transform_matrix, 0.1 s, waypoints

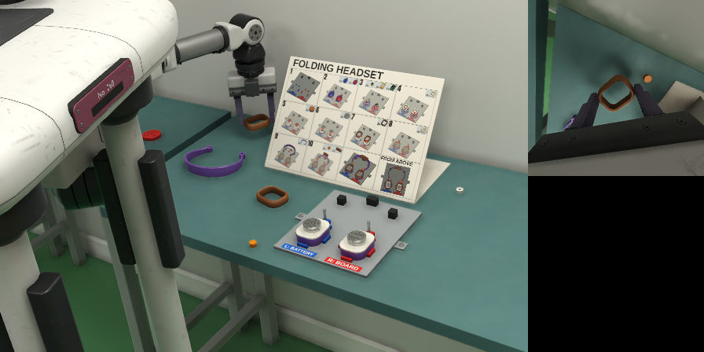R 895 -57 782, -1 0 -100, 28 -96 0, 63. Base. Camera -642 -601 1546, 82 29 -49, 27 -96 -10
matrix: 0.961 0.275 -0.010 0.895 0.275 -0.961 -0.001 -0.057 -0.010 -0.001 -1.000 0.782; gripper: 0.063
base: 0.000 0.000 0.000

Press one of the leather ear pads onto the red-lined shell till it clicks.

matrix: 0.964 0.266 0.001 0.839 0.266 -0.964 0.004 -0.034 0.002 -0.003 -1.000 0.827; gripper: 0.061
